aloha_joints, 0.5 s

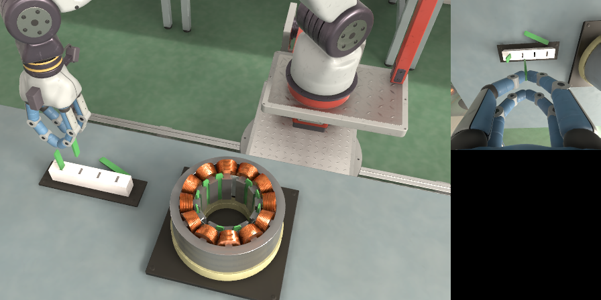R joints 47 29 85 4 62 -137, 724 -441 184, 10 -1 -100, 4 100 0, 0, tips 18 -6 146, 18 7 146, -18 4 145, -18 -5 145. Torso joints 380. Base. Camera 1202 -41 856, -60 -13 -79, -23 97 1
[0.824, 0.502, 1.491, 0.073, 1.078, -2.386, 0.00, 0.018, -0.006, 0.146, 0.018, 0.007, 0.146, -0.018, 0.004, 0.145, -0.018, -0.005, 0.145, 0.380, 0.000, 0.000, 0.000]

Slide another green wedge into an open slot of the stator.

[0.671, 0.344, 1.601, 0.053, 1.118, -2.062, 0.00, 0.018, 0.023, 0.127, 0.018, -0.033, 0.116, -0.018, -0.033, 0.116, -0.018, 0.032, 0.117, 0.380, 0.000, 0.000, 0.000]
